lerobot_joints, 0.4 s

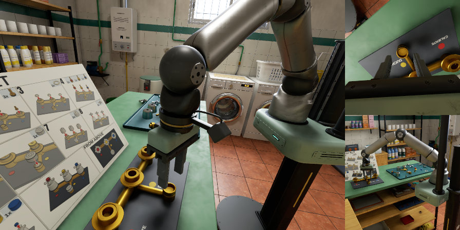R joints -34 50 4 73 -3 57 77, 554 377 951, 0 0 -100, 63 78 0, 46. Torso joints 573. Base. Camera 578 654 1210, -5 -92 -39, -100 2 8
{"j1.pos": -34.1, "j2.pos": 49.9, "j3.pos": 3.7, "j4.pos": 73.3, "j5.pos": -3.2, "j6.pos": 56.8, "j7.pos": 76.8, "grip.pos": 42, "t1.pos": 572.5, "forward.pos": 0.0, "left.pos": 0.0, "turn_left.pos": 0.0}

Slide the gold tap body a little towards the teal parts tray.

{"j1.pos": -34.0, "j2.pos": 53.0, "j3.pos": 3.4, "j4.pos": 74.1, "j5.pos": -3.2, "j6.pos": 52.9, "j7.pos": 76.6, "grip.pos": 42, "t1.pos": 572.5, "forward.pos": -0.1, "left.pos": 0.0, "turn_left.pos": 0.0}
